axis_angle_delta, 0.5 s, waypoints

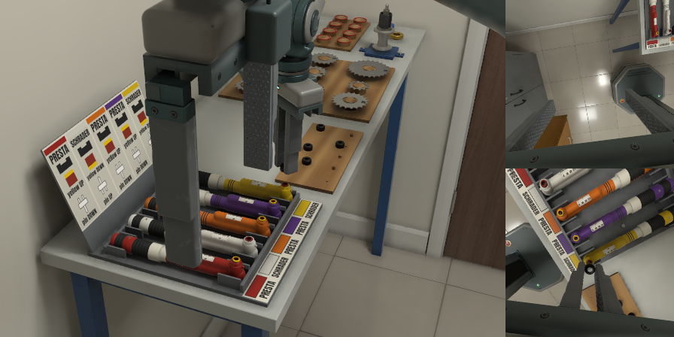R 496 -45 945, 0 0 -100, 80 -60 0, 19. L 360 500 1252, 0 0 -100, 0 -100 0, 128. Base. Camera 179 886 1542, 32 -79 -53, -92 -38 1

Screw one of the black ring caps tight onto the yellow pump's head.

right position: -0.1 0.2 -1.4; rotation: 0.98 -0.19 -0.10 0.1; gripper: 1.3
left position: 0.0 -0.1 0.0; rotation: 0.55 -0.84 0.03 0.1
base: 0.0 0.0 0.0
